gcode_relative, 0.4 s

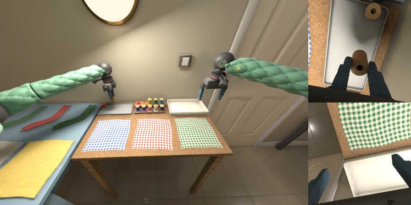R 656 -359 194, 0 0 -100, 0 100 0, 110. L 827 290 113, 0 0 -100, 100 -1 0, 29. Base. Camera 150 -4 532, 81 -3 -58, -4 -100 0

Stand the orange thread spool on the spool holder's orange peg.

T1 G91 G1 X0.0 Y-0.7 Z-0.3
T2 G91 G1 X1.7 Y-68.0 Z13.7 A0.0 B0.0 C0.0 S22.4
